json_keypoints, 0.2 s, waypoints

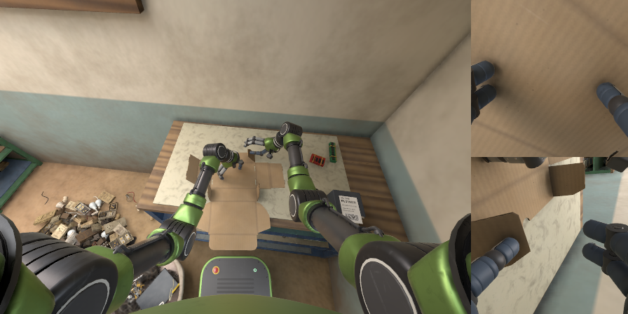R 665 -75 960, 16 88 -44, 8 43 90, 57, tips 0 -37 146, 12 38 146, -12 38 146. L 568 23 887, 1 0 -100, 46 -89 0, 92, tips 0 52 145, 12 -56 146, -12 -56 146. Base. Head 0 56. Camera 101 0 1718, 56 0 -83, 0 -100 0
{"right": {"points": [646.2, -181.4, 1013.3, 662.2, -92.3, 925.6, 668.3, -58.7, 995.1], "thumb": [0.0, -36.8, 146.0], "index": [11.5, 37.9, 146.5], "middle": [-11.5, 37.5, 146.5]}, "left": {"points": [567.3, 22.2, 1007.3, 593.8, -26.6, 887.3, 542.2, 72.2, 887.4], "thumb": [0.0, 52.4, 145.4], "index": [11.5, -56.1, 146.1], "middle": [-11.5, -56.3, 145.9]}, "base": [0.0, 0.0, 0.000], "head": [0.000, 0.979]}

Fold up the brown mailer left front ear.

{"right": {"points": [646.5, -152.7, 988.1, 662.3, -65.1, 896.8, 669.1, -28.0, 974.3], "thumb": [0.0, -45.6, 145.9], "index": [11.5, 37.3, 146.9], "middle": [-11.5, 37.8, 146.5]}, "left": {"points": [565.1, 24.3, 995.3, 591.4, -24.9, 875.5, 540.0, 72.7, 875.0], "thumb": [0.0, 54.3, 145.5], "index": [11.5, -53.1, 147.1], "middle": [-11.5, -53.3, 146.9]}, "base": [0.1, -0.1, 0.000], "head": [0.002, 0.978]}
